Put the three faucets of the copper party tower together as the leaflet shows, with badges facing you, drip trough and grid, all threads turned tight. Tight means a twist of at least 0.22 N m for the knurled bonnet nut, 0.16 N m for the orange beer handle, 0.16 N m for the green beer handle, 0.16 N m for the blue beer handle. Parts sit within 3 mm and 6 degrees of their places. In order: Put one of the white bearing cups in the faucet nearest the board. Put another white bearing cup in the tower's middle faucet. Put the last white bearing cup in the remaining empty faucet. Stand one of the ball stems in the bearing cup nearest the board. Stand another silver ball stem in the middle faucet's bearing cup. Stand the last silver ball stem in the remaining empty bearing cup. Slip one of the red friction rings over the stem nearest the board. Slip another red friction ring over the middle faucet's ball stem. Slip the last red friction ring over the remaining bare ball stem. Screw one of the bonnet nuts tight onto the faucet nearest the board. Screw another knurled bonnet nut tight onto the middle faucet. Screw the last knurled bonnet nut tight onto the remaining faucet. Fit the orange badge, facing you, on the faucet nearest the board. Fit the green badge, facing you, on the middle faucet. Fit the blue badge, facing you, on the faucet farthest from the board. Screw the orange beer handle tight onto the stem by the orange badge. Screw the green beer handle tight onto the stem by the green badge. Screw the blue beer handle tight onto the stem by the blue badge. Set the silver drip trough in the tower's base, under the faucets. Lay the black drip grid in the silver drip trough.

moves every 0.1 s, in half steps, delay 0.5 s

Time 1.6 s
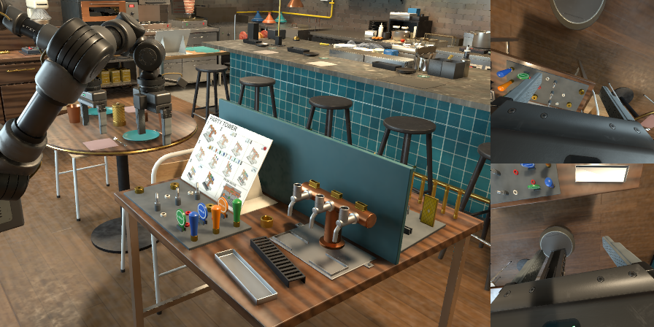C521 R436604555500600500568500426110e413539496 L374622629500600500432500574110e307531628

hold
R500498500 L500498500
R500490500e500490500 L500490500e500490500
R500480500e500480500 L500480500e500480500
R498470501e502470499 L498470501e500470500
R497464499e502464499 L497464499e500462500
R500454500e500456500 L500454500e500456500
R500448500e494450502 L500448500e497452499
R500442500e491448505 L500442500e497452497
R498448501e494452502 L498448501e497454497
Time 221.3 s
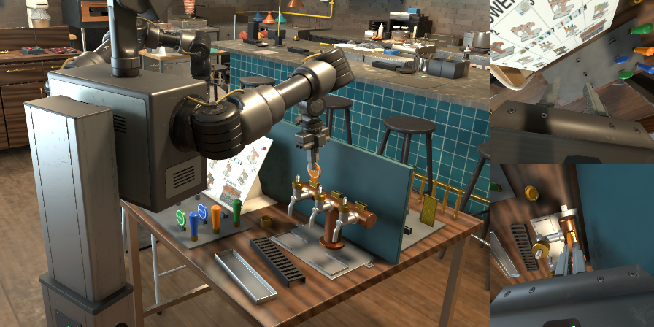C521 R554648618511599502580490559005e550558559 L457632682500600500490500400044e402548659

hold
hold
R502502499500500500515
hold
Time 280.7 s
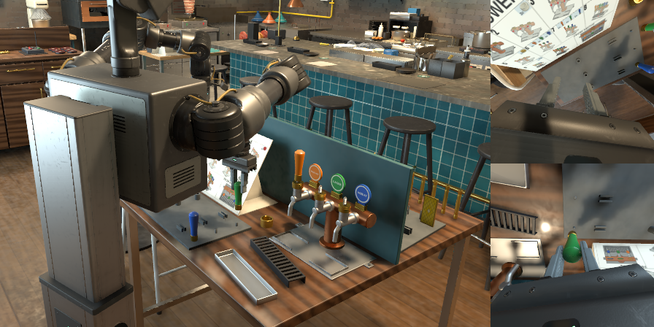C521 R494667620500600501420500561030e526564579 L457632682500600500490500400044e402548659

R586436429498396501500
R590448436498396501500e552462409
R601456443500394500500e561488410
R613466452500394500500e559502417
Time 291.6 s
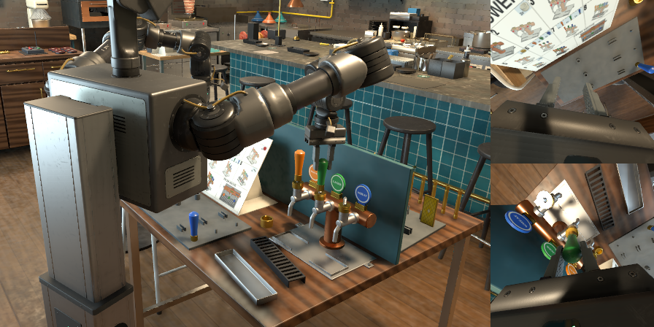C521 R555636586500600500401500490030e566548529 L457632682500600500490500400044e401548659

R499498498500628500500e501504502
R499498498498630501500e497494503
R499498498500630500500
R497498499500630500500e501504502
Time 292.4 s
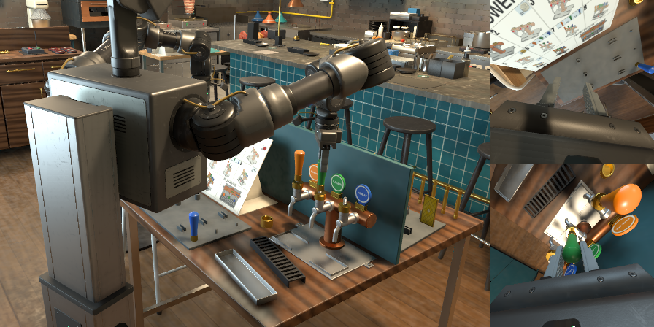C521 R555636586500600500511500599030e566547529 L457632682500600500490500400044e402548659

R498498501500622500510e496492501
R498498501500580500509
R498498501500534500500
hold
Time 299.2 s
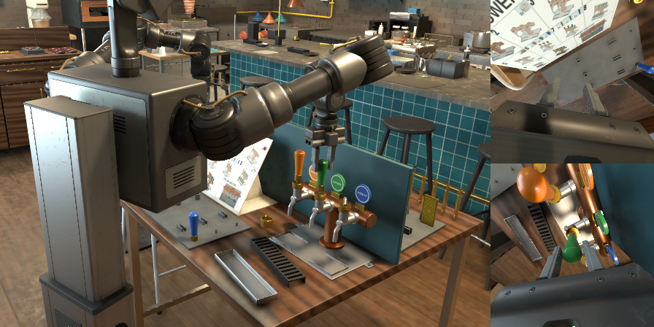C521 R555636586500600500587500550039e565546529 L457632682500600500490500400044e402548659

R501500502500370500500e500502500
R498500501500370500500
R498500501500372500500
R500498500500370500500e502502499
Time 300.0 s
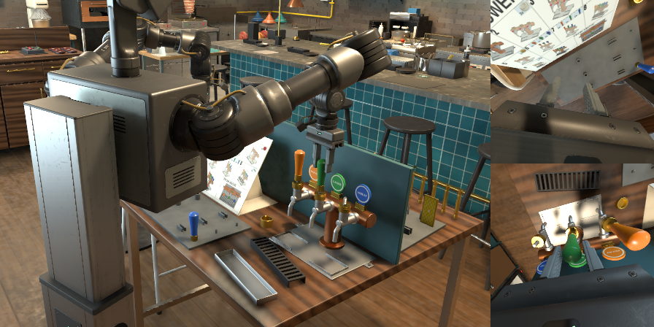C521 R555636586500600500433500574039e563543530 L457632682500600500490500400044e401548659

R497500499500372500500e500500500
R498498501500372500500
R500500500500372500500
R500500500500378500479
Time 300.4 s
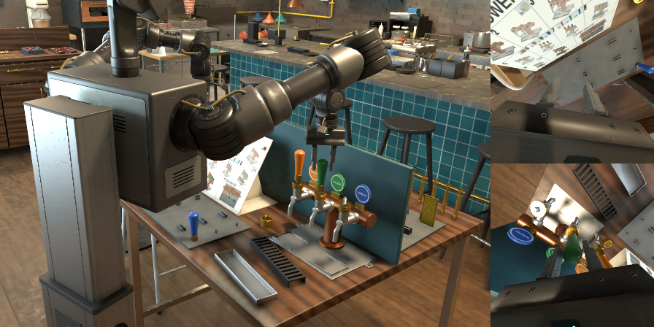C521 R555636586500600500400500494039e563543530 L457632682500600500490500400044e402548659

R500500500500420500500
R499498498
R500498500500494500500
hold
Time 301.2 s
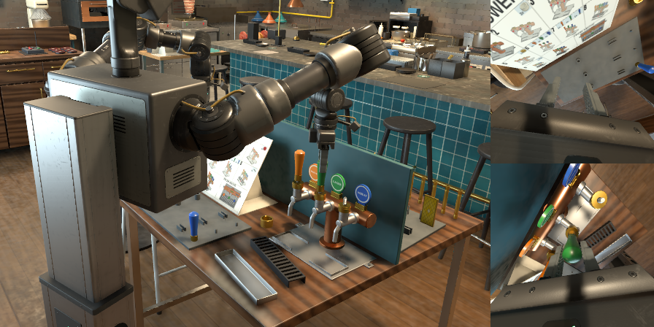C521 R555636586500600500495500400032e562541530 L457632682500600500490500400044e402548659

R501498502500598500500
R501498502500626500500
R501498502500626500500
R501498502500628500500
R500498500500628500500
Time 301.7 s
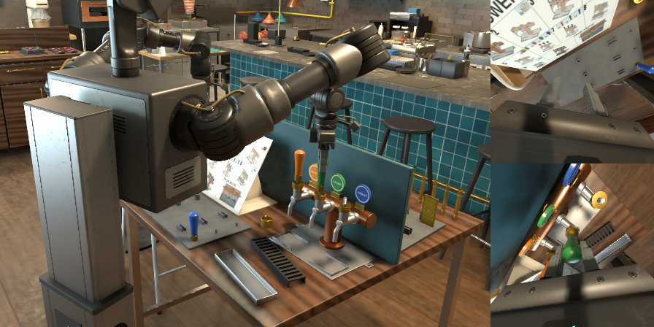C521 R555636586500600500496500400030e562541530 L457632682500600500490500400044e402548659

R500498500500628500500e507512496
R500498500500626500500
R500498500500626500500e498496501
R500498500500628500500
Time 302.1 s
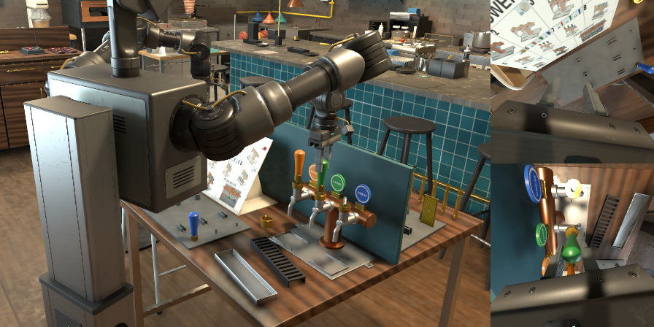C521 R555636586500600500429500429030e564545530 L457632682500600500490500400044e401548658

R500498500500628500500e500500500
R500498500500628500500e498496501
R500498500500626500500
R500498500499628498500e502504499
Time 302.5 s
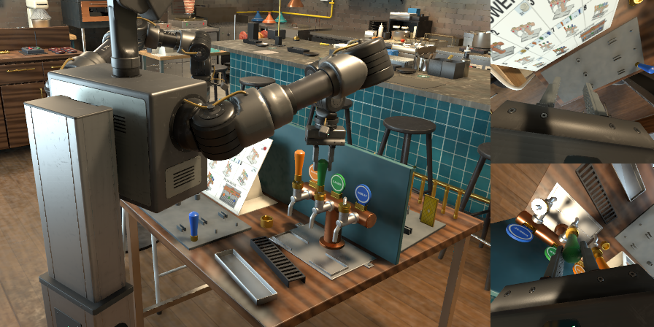C521 R555636586500600500400500499030e566548529 L457632682500600500490500400044e401548659

R500498500500628500500e498496501
R499498498500628500500e496490501
R497498499499626498500
R498498501500628500500e499500503
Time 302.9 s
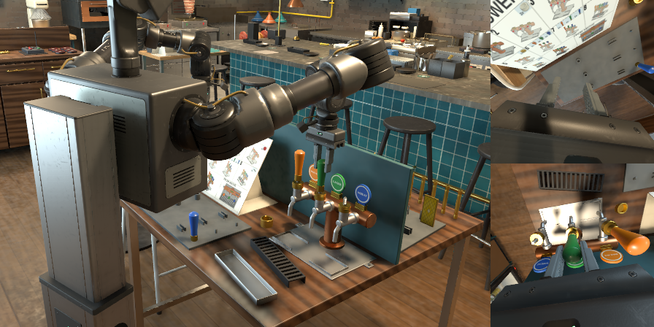C521 R555637586500600500444500583030e566548529 L457632682500600500490500400044e401548659

R498498501500628500500e497496503
R498498501500626500500
R498498501500628500500e502506499
R498498501500628500500e496494501
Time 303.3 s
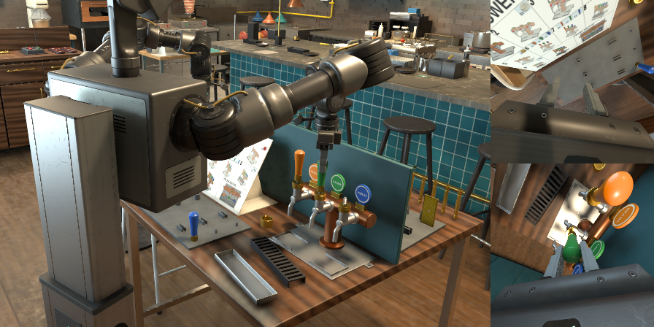C521 R555637586500600500528500596030e566547529 L457632682500600500490500400044e402548659

R498498501500630500500
R498498501500622500500e501502502
R497500499500584500500
R497500499500540500500
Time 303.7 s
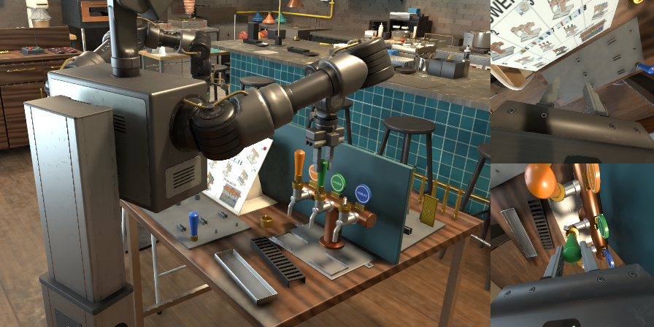C521 R555637586500600500592500540030e566548529 L457632681500600500490500400044e402548659

hold
hold
hold
R497500499498506501514
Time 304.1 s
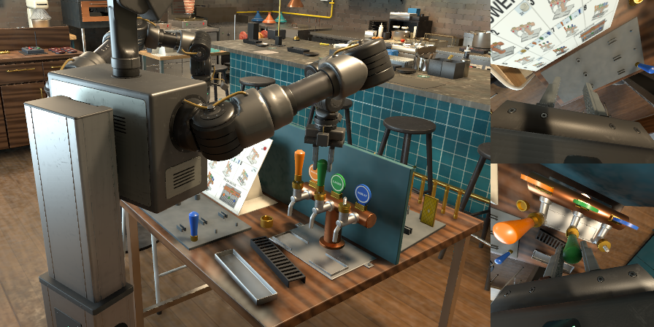C521 R555637586500600500591500459031e566548529 L457632682500600500490500400044e401548658

hold
R497500499500504500500
hold
R499488498
R499468498
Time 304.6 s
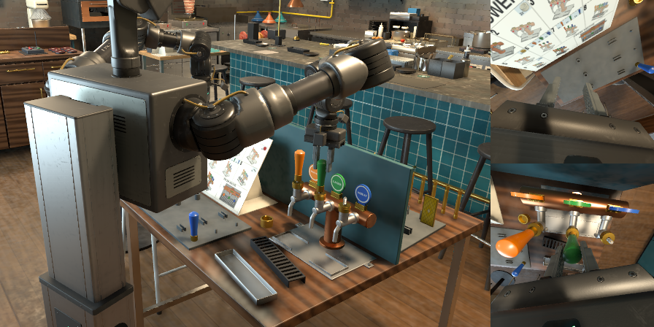C521 R555636586500600500584500445030e566548529 L457632682500600500490500400044e401548659

R498450501e485456492
R494444500500496500500e479448494
R478454503500482500500e480456498
R455478504498460501500e484476510
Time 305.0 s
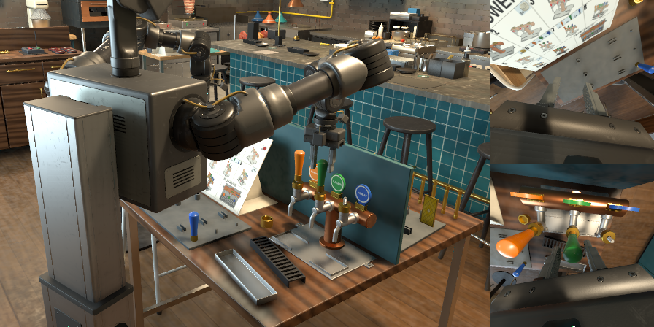C521 R555636586500600500583500444044e566548529 L456632682500600500490500400044e402548659

R430502506498438501500e483488525
R408514510500418500500e479490537
R394522512501406502500e473492547
R386528511501400502500e470500556
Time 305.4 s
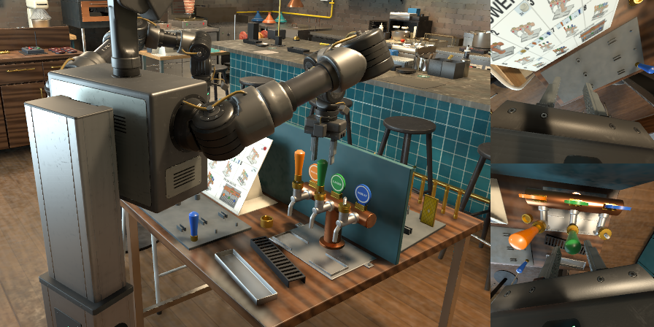C521 R554628586500600500583500444044e563541528 L457632682500600500490500400044e402548659

R384538512500400500500e470516567
R386546511500400500500e464522575
R386552513500400500500e454524583
R388558512501400502500e446526585
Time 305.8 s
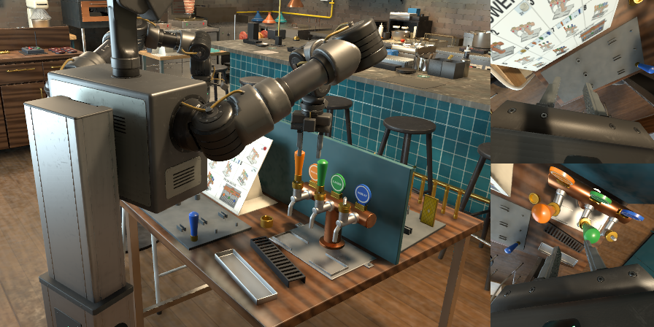C521 R545626587500600500596500472044e560538532 L457632682500600500490500400044e401548658

R386560511501400502500
R386562511500400500500
R386560511500400500500
R388560512500400500500e413538580
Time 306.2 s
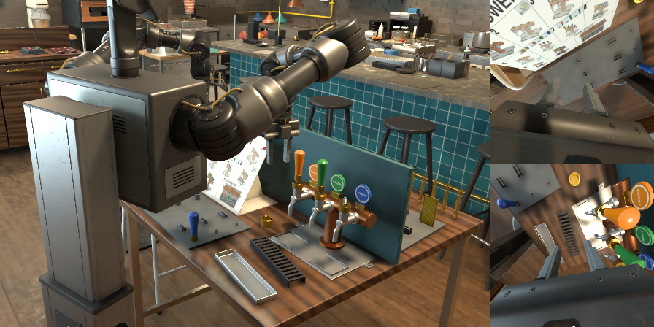C521 R519634590501600500588500547044e553540545 L456632682500600500490500400044e401548658

R388562512501400502500e405540574
R387562510501400502500
R389560510501404502500
R400560510500410500500
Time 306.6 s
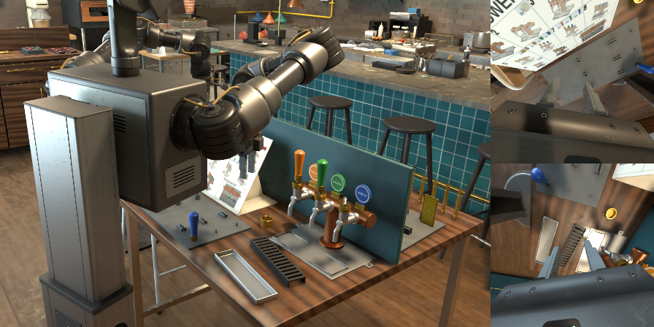C521 R496646592500600500536500593044e541546563 L457632682500600500490500400044e402548659

R425560508500432500500
R455558504502460499500e461560523
R481548500503482501500e491562511
R497530499e508548504
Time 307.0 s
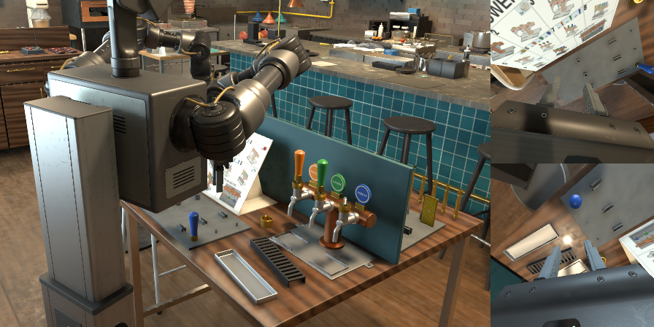C521 R474658594500600500468500595044e522554578 L457632682500600500490500400044e402548658

R503514501e511524501
Re506510500
hold
hold
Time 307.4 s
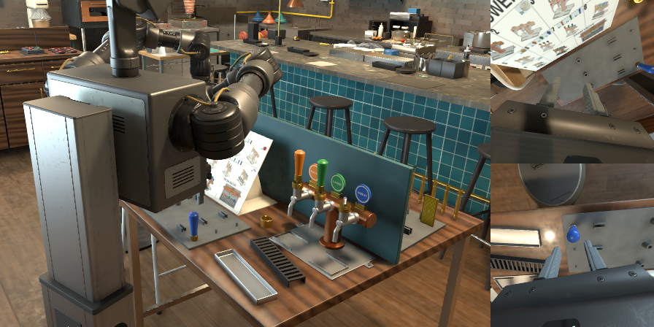C521 R458670596500600499428501569044e506565586 L456632682500600500490500400044e402548658

hold
R501514497e508528499
R501530497e508550499 Le499500498
R499546498e504560501
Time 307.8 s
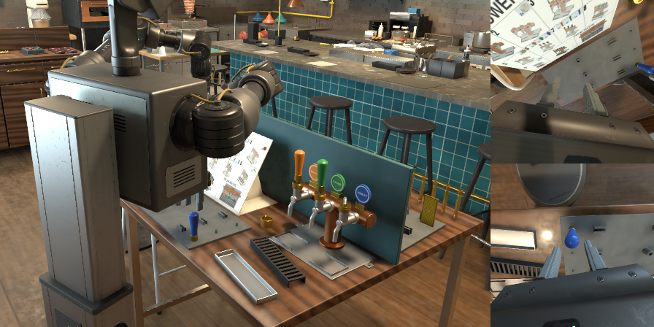C521 R457675596500600500426500567044e507572587 L457632682500600500490500401044e402547659

R500550500e500556500
R500544500e503556497
R500532500e507544496
R500516500500500500500e503524497
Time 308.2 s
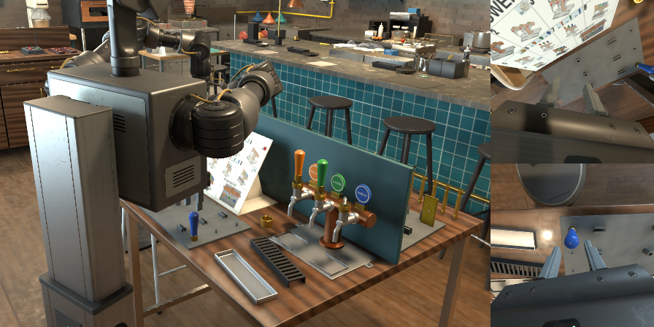C521 R457675596500600500426500567044e508573587 L456632682500600500490500400044e401548659

hold
hold
R500500500500500500477
hold
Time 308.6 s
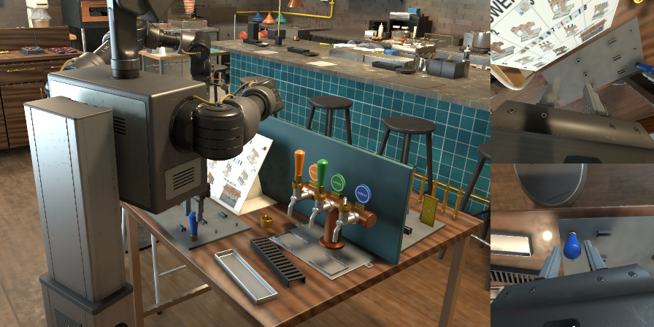C521 R457685596500600500426500567044e509585587 L456632682500600500490500400044e402548658

hold
hold
hold
hold
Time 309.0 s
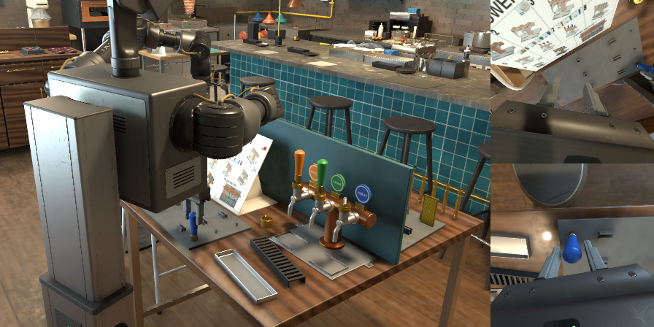C521 R457687596500600500426500567044e509588586 L457632682500600500490500400044e402547658

R504480499500498500500
R509460497500494500500
R535448490500482500500
R562448483500468500500
R591444476500454500500
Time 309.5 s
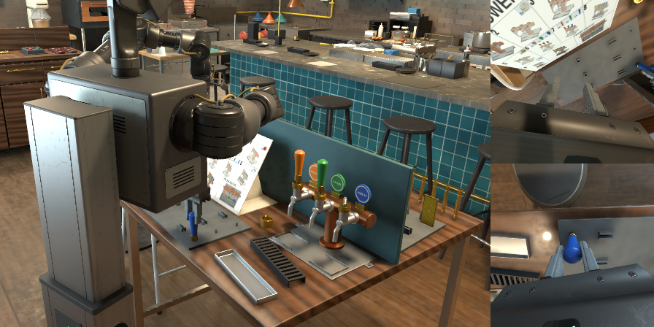C521 R457687596500600500426500567030e509588586 L457632682500600500490500400044e402547658

R608440470500444500500
R619438466500440500500
R619438466500438500500
R620438468499438498500e599428416
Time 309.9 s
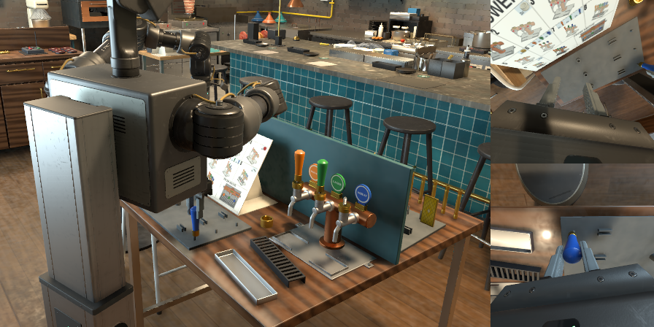C521 R460681595500600500423500563030e513583586 L456632682500600500490500400044e402547658

R620438468499436498500e590432409
R622438468499436498500e586436397
R621438466498436501500e579444389
R621438466498436501500
